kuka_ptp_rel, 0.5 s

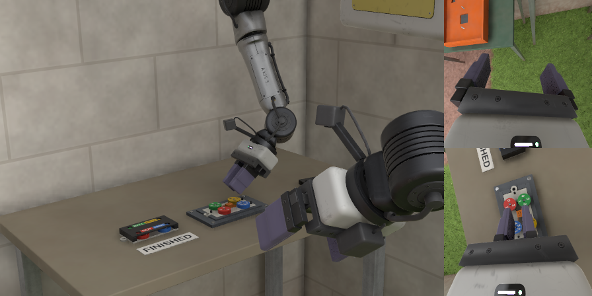R joints 21 75 -113 108 -66 -55 -41, 178 -425 65, 73 10 -68, 14 -99 0, 17. L joints -6 22 15 121 69 -90 98, 395 281 263, 35 -68 -65, -92 -12 -37, 94. Torso joints 616. Base. Camera 728 868 566, -36 -89 -28, -92 38 -3

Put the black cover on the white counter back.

R: PTP_REL {A1 -7.62, A2 -1.09, A3 0.92, A4 5.34, A5 10.49, A6 -17.34, A7 4.44}
R: GRIP(70.6)
